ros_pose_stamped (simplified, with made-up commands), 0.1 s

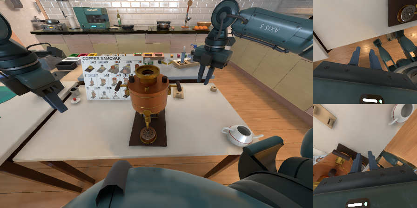R 420 -321 284, 0 -1 -100, -89 -46 1, 20. L 418 200 282, 0 0 -100, -69 -72 0, 28. Base. Head -17 43. Camera 109 -24 508, 70 -21 -68, -29 -96 0
right_pose: {position: {x: 0.4203, y: -0.3206, z: 0.2837}, orientation: {x: 0.855, y: -0.518, z: 0.003, w: 0.005}}
right_gripper: {position: 0.0196}
left_pose: {position: {x: 0.4178, y: 0.2002, z: 0.2824}, orientation: {x: 0.928, y: -0.372, z: 0.002, w: 0.000}}
left_gripper: {position: 0.0276}
base: {forward: 0.0000, left: 0.0000, turn_left: 0.000}
head: {pan: -0.293, tilt: 0.752}

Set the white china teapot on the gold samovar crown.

right_pose: {position: {x: 0.4154, y: -0.3264, z: 0.2857}, orientation: {x: 0.860, y: -0.511, z: 0.003, w: 0.005}}
right_gripper: {position: 0.0201}
left_pose: {position: {x: 0.4176, y: 0.2002, z: 0.2825}, orientation: {x: 0.928, y: -0.372, z: 0.002, w: 0.000}}
base: {forward: -0.0001, left: 0.0001, turn_left: 0.000}
